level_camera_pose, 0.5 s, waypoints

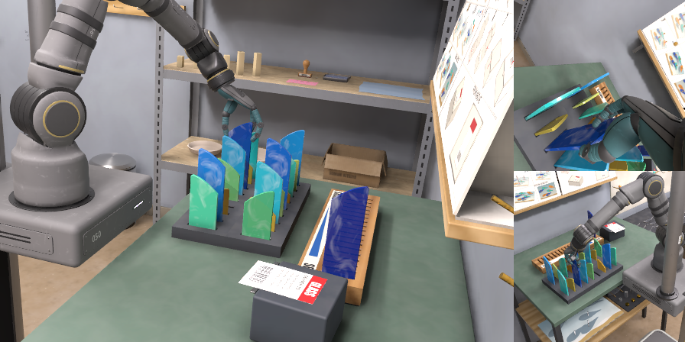R -13 346 1211, -4 98 -17, 99 2 -12, 40, tips 14 11 104, 17 53 104, 3 73 106. Base. Camera 498, 3 34 94, 100 -8 0
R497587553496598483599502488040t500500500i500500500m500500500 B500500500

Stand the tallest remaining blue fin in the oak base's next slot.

R497580552496598483599502488025t500514498m501485498
